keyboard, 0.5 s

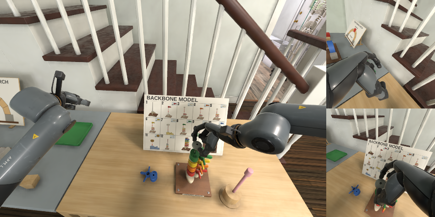R 117 413 299, -53 84 -9, -4 8 100, 16, tips 17 23 108, 26 67 109, 6 44 68, -13 42 61. L -326 339 465, 43 64 64, 88 -11 -47, 26, tips 17 -17 108, 27 -76 110, 6 -44 75, -13 -41 66. Base. Head 3 39. Camera 1423, 0 63 77, 100 0 0

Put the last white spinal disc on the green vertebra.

R> f11 s1 x3
